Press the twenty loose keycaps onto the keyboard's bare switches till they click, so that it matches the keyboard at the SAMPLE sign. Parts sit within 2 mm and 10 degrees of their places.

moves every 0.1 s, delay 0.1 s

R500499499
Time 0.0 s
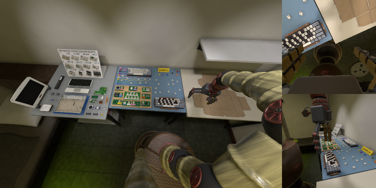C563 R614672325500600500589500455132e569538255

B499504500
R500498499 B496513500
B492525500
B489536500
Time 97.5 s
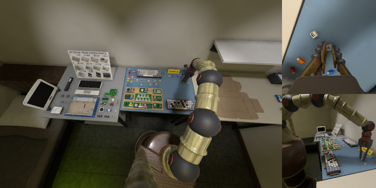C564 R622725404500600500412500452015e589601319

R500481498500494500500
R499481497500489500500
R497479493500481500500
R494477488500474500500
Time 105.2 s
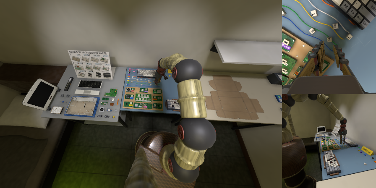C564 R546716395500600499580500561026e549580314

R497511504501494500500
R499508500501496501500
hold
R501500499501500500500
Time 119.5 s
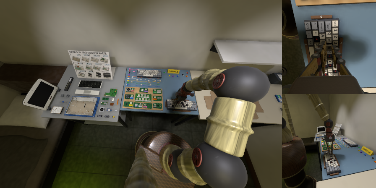C563 R587716339500600500505500600015e570558285

hold
R500499499
R500500499
R501502499
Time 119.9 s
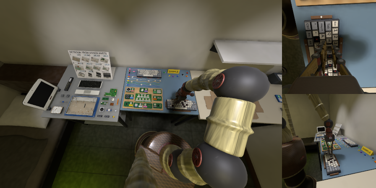C563 R587717339500600500506500600015e570559286

R501503500
R500504499
R500503499
R500501498500501500510
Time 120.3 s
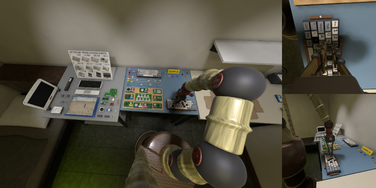C563 R587719340500600500506500600015e571560287

R500499499500501500505
hold
hold
R501498498500500500491
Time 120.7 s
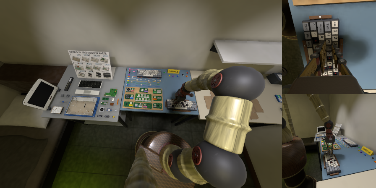C563 R587719340500600500506500600020e571560287

R501497498
R500495499
hold
hold
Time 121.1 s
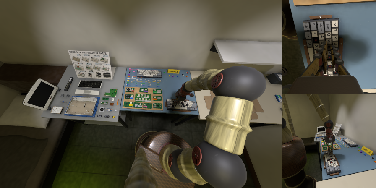C563 R587718340500600500506500600009e571560287

hold
R501499499501500500491
hold
hold
hold
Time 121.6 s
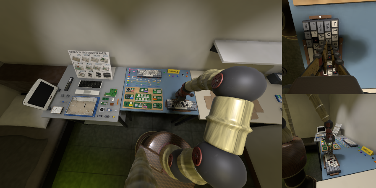C563 R587718340500600500506500600009e571560287

hold
hold
hold
hold
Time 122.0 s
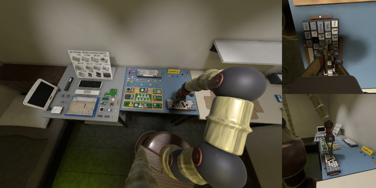C563 R587718340500600500506500600000e571559286

hold
hold
R500500499
R500505499
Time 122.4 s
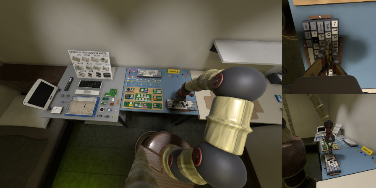C563 R587718340500600500506500600000e571560287

R500508498
R501508498
R501509498
hold
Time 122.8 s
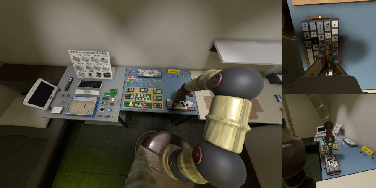C563 R588720341500600501506499600000e572561289

hold
R500501498
R500494499500500500520
R499489501
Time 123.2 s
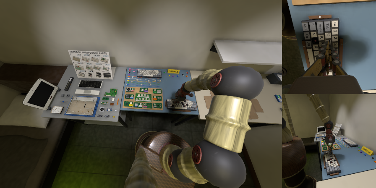C563 R587719340500600500507500600000e571560288

R497485504
R494484512
R491486521500501500500
R486490532500502501500
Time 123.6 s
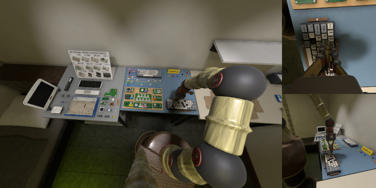C563 R584713347500600500507500600009e569558288

R482494541500502501500
R480497548
R478498552501501500500
R477498553501502500500
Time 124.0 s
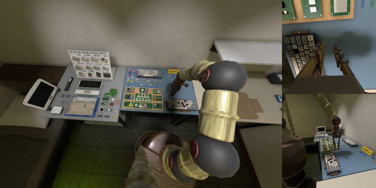C563 R576713365500600499509501600026e564564297

R477497553501502500500
R477498552501502501500
R478498551501502501500
R480499547501502500500
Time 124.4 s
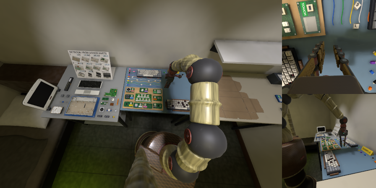C564 R566713388500600499513501599026e560574309

R482500542501502500500
R485503533
R489506526502501501500
R493511518
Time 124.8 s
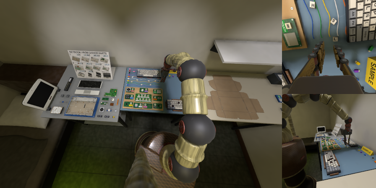C564 R559715404500600499515501599026e556584317

R496513511501501500500
R497512505
R499508502501501500500
R500503499
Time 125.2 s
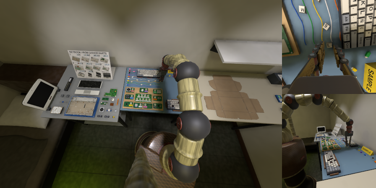C564 R558720407500600499516501599026e555590321

hold
hold
hold
R500502499
